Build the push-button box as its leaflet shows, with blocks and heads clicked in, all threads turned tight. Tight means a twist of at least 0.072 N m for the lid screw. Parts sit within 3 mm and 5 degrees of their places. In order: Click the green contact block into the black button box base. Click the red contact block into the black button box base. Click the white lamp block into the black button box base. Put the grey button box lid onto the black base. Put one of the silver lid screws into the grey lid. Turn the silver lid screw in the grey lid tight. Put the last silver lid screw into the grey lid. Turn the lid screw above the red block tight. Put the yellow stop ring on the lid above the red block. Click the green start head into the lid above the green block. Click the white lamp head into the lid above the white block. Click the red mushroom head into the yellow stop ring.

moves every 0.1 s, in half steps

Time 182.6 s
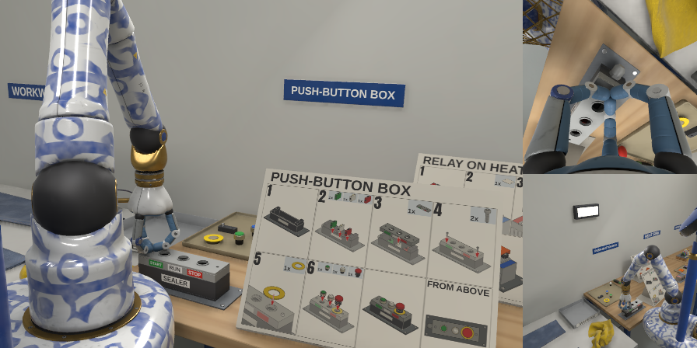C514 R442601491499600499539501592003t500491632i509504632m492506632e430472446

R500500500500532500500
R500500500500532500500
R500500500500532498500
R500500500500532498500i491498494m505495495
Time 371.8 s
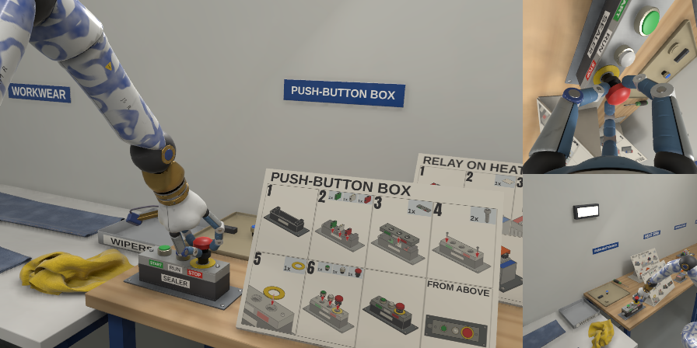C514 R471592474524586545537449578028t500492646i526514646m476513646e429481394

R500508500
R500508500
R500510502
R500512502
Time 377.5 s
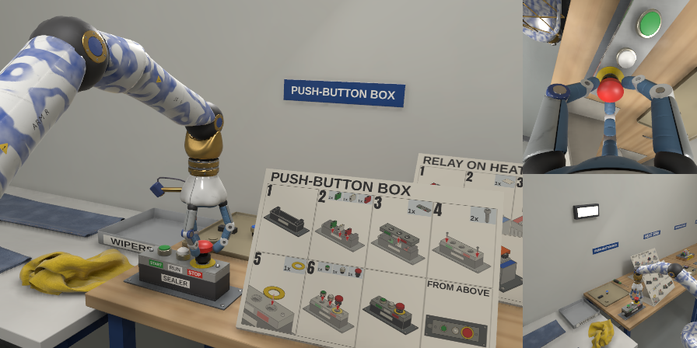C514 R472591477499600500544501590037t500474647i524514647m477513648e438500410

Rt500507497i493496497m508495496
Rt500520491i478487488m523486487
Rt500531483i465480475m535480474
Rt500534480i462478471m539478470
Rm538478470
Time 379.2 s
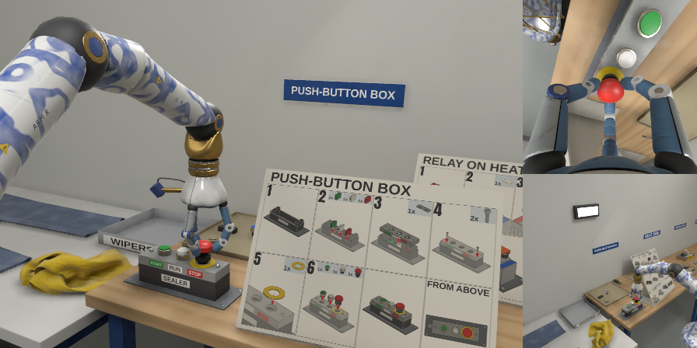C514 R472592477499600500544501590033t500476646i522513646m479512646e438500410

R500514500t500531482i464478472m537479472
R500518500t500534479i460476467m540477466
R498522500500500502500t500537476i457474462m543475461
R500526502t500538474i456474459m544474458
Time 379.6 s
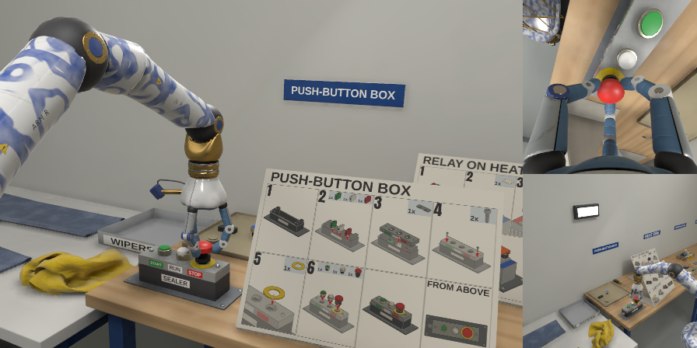C514 R472592477498600500544500590032t500477645i522513645m480512645e438500410

R500526502t500539474i456474460m544474459
hold
hold
R500516502
R500508502
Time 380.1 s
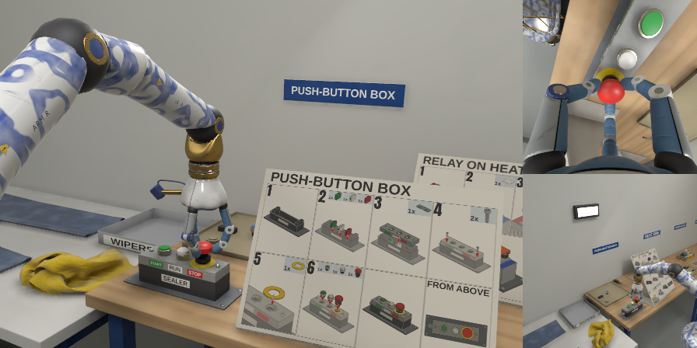C514 R472593477498600500544501590032t500477645i522513645m480512645e438501410

R500502502
R500496500
R500496500
hold
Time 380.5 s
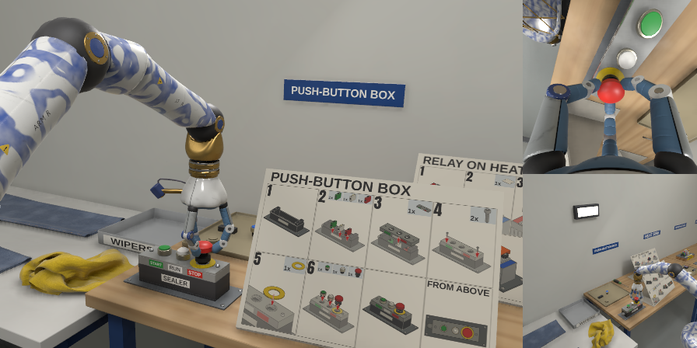C514 R472592477498600500544501590032t500477645i522513645m480512645e438500410

R500498502t500536476i458475463m542475462
Rt500532481i462477471m538478470
Rt500524488i471483482m529483482
Rt500509497i489493496m511494496
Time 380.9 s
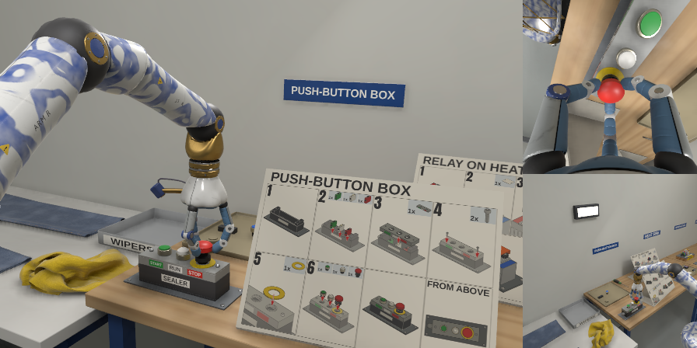C514 R472592477498600500544501590033t500477645i522514646m479512646e438500410

Rt500499500i499500500m501500500
Ri501500500m500500499
Rt500499499i501501499m499500499
Rt500499499i501501499m499501499
Rt500495500i504502500m495503500
Rt500488500i509505500m490506500
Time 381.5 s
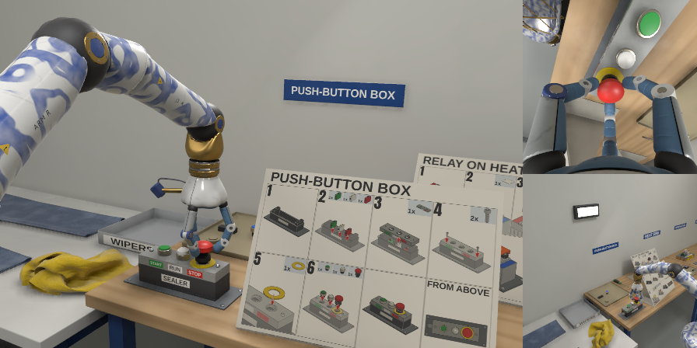C514 R472592478498600500544501590041t500473645i525515646m476514646e438500410

Rt500489501i508504501m491505501
Rt500493501
hold
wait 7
R500500498
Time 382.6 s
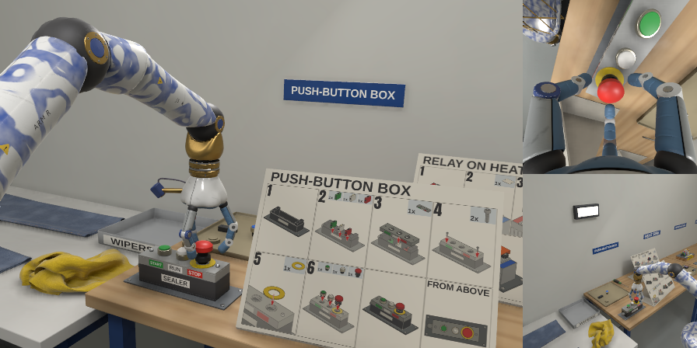C514 R472592478498600500544501590060t500462647i533519647m467519647e438500410

hold
R500500500
hold
hold
R500492500
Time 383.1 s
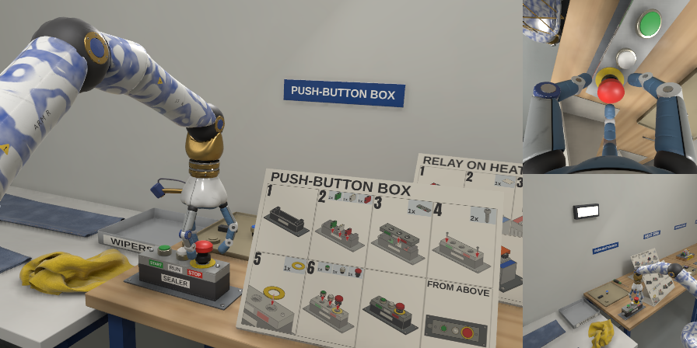C514 R472592477498600500544501590060t500462647i533519647m467519647e438500410

R500484498
R500478498
R500476500
R502470502
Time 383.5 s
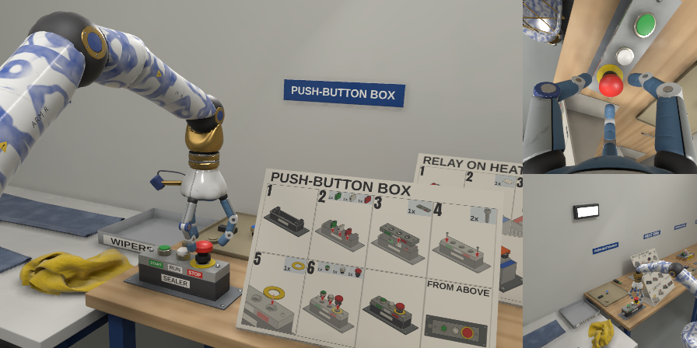C514 R472587477498600500544501590060t500462647i533519647m467519647e438499409

R502464500
R500474500
R500490500
hold
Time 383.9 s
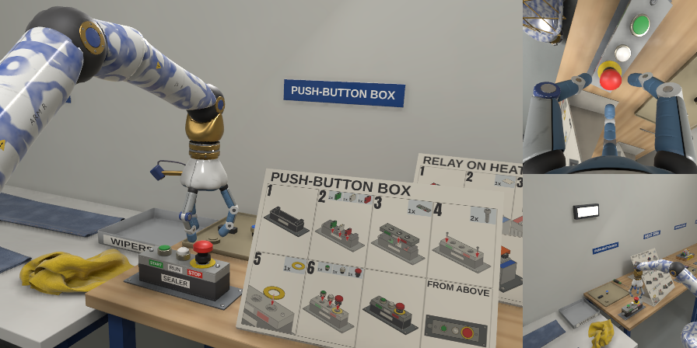C514 R472583478498600500544501590060t500462647i533519647m467519647e438497408

hold
Rt500503500i497498500m502499500
Rt500505500i495497500m504498500
Rt500505500
Rt500505500i495497500m504498500
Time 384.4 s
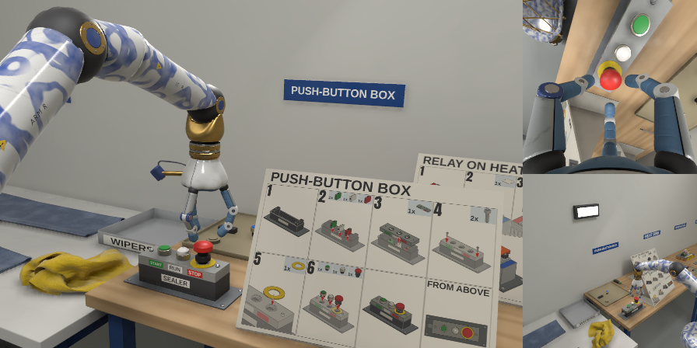C514 R472583477498600500544501590051t500467647i528517647m470517647e438497408

Rt500505500i495497500m504497500
Rt500505500i495497500m504497500
Rt500505500i495497500m504497500
Rt500505500i495497500m504498500
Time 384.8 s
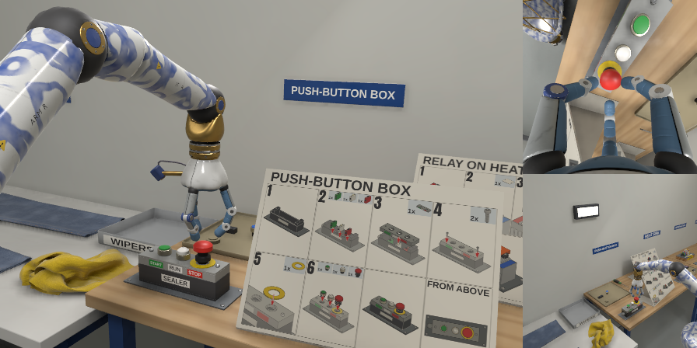C514 R472583477498600500544501590039t500473647i523513647m475514647e438497408

Rt500505500i495497500m504498500
Rt500505500i495497500m504498500
Rt500505500i495497500m504498500
Rt500505500i495497500m504498500
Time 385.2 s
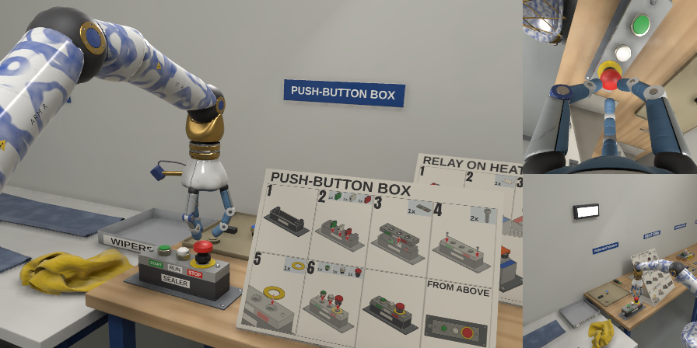C514 R472583477498600500544501590027t500479647i517510647m479512647e438497408

Rt500505500i495497500m504498500
Rt500505500i495497500m504498500
Rt500505500i495497500m504498500
Rt500505500i495497499m504497500
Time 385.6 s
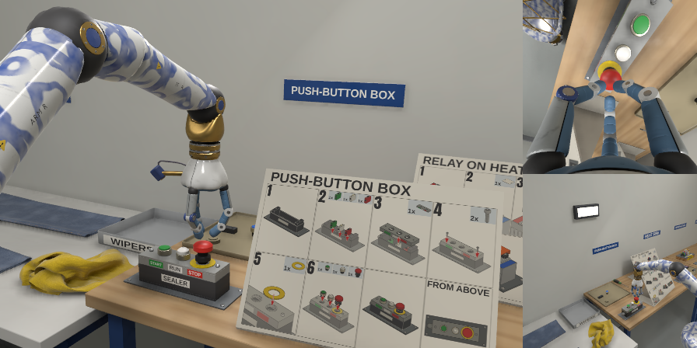C514 R472583477498600500544501590015t500486647i511507647m484509647e438497408

Rt500505500i495497499m504497500
Rt500505500i495497500m504497500
Rt500505500i496497500m505498500
Rt500505500i496497500m505498500
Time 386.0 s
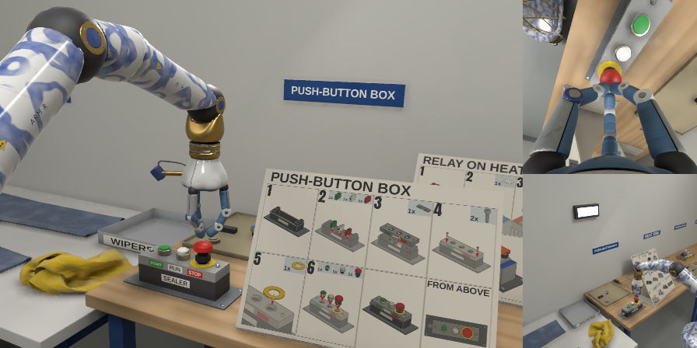C514 R472583477498600500544501590004t500491647i506504647m489506647e438497408

Rt500505500m505498500
Rm505497500
Rm505497500
R500506500i496497498m502498499
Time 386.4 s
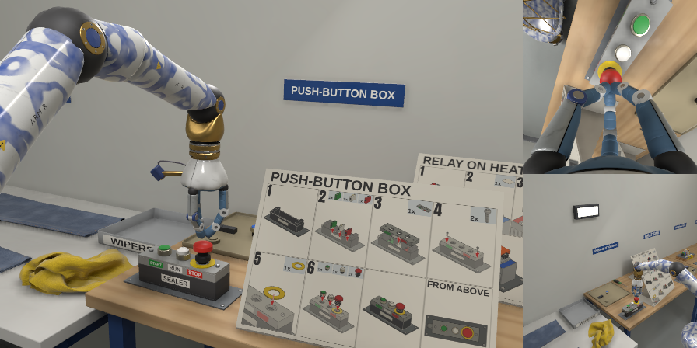C514 R472583477498600500544501590000t500493648i506504648m492505648e438497408

R500514500t500506497i493495496m505497496
R500518500500500498500m505497496
R500516498t500506497i493495496
R498516498t500506497
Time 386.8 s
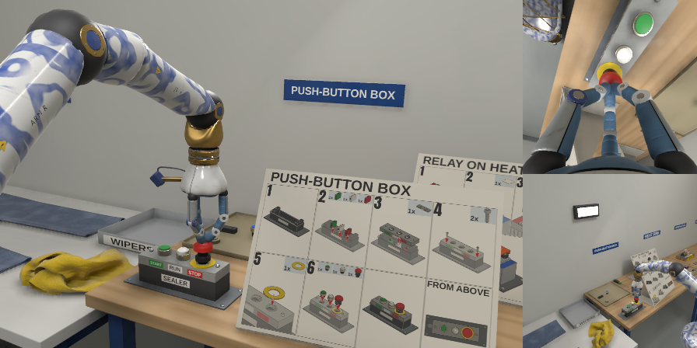C514 R472586477499600500544500590000t500494648i505504647m492504647e438498409

R500520498
R500526500t500508496i491494495m508496496
R500530500t500513493i485490490m514492491
R500530500t500517490i481487486m519489487
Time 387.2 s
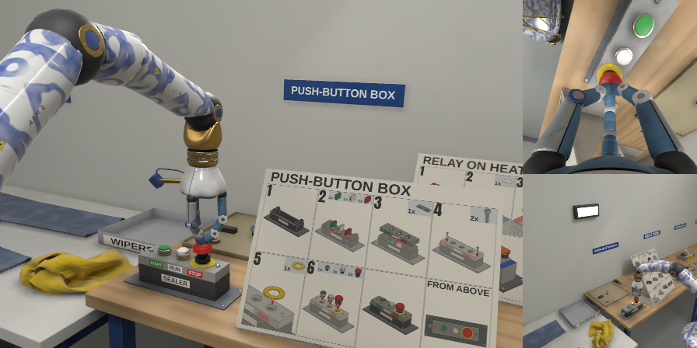C514 R472587477499600501544500590000t500494647i505504647m493504646e438498409

hold
Rt500516491
Rm518490488
R502516500
R500492500500500498500
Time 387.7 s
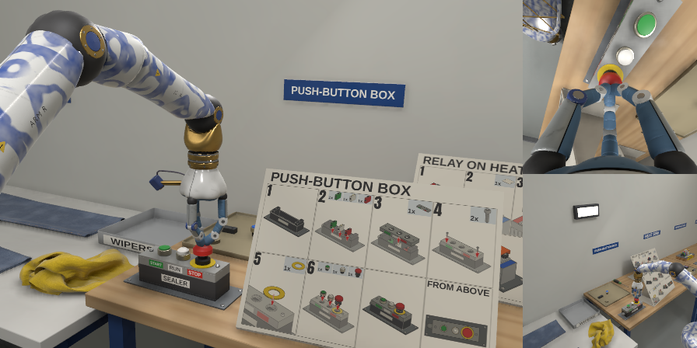C514 R472588477499600500544500590000t500494647i504504647m493504646e438498409

R500464498504502498500
R497432492514500495500
R495418484521500490500t500515491i482488487m517490488
R495432482529500488500t500500498i496496495m504498496
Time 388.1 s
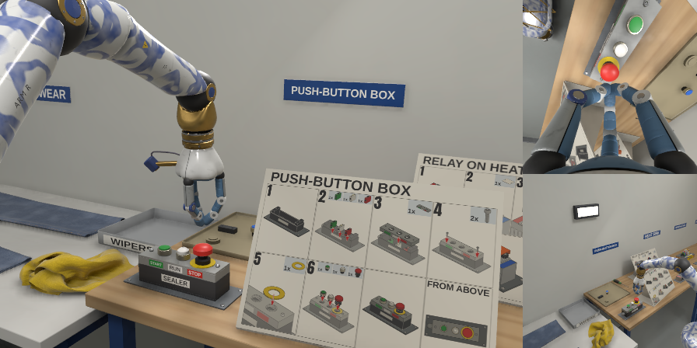C514 R472575476504599512544488589000t500495647i505504647m493504646e435489402

R495452480533500488500t500470502i524512502m477513502
R492462478535500487500t500452501i543524501m459524501
R492462478535500485500i543524500m459524501
R492462478535500485500t500473498i528516498
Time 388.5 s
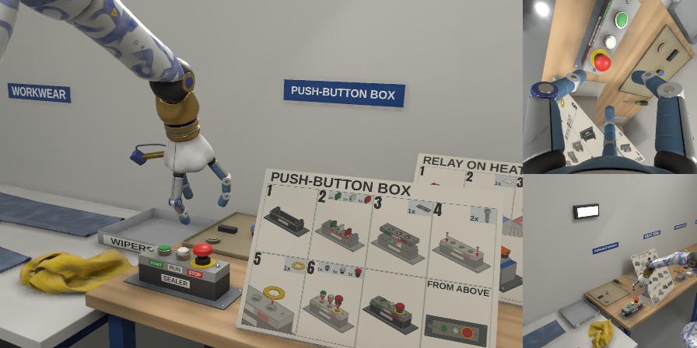C514 R470567472513592536541461582084t500449648i543525648m457525648e430475385

R494464478533500486500t500489498
R492466478533500488500
R493466480533500488500
R495470482527500490500
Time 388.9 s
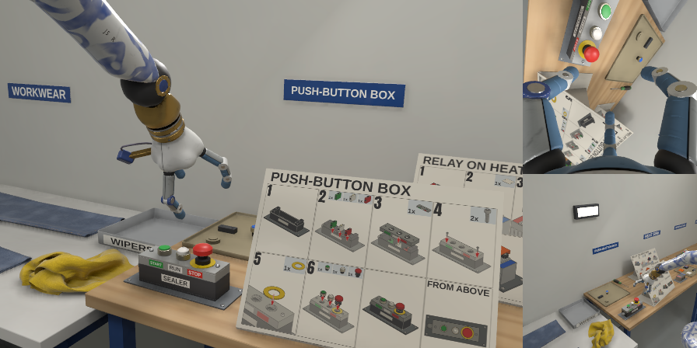C514 R469559468521579557537439570100t500442647i550529647m450529647e428468370

R497478488521500490500
R500490494
hold
R500500500
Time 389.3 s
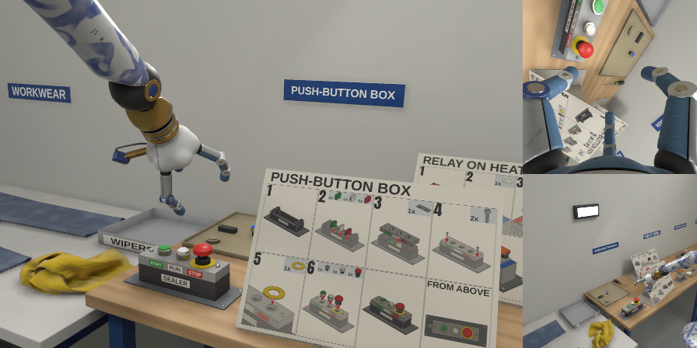C514 R469557467524574563535433566100t500442647i550529647m450529647e428466365

hold
hold
hold
hold
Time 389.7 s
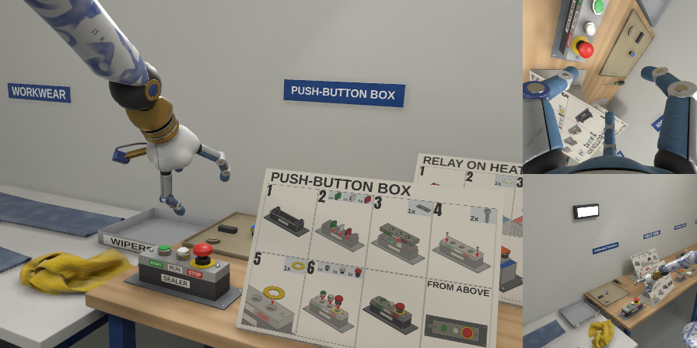C514 R469557467524574562535434566100t500442647i550529647m450529647e428466365

hold
hold
hold
hold
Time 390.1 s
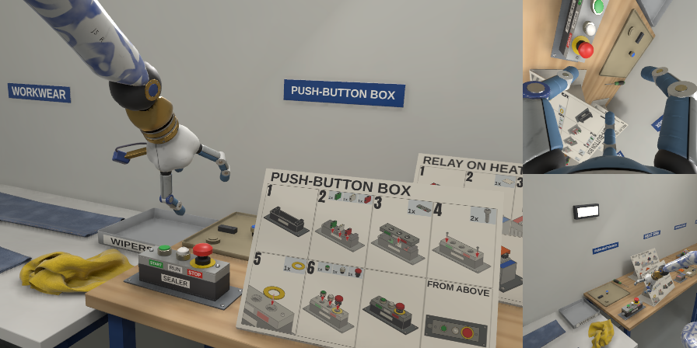C514 R469557467524574562535434566100t500442647i550529647m450529647e428466365

done
